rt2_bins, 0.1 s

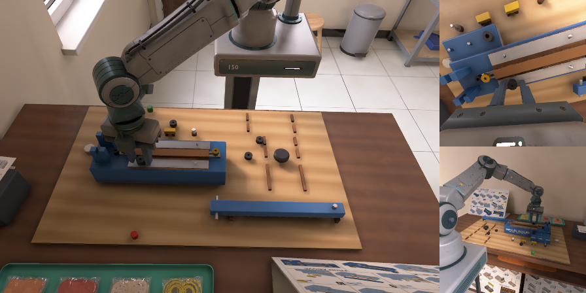R 570 -300 97, 0 0 -100, 20 98 0, 30. Base. Camera 978 -126 646, -63 2 -77, 0 100 3

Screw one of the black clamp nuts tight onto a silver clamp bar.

0 128 128 128 127 129 170 175 128 128 128
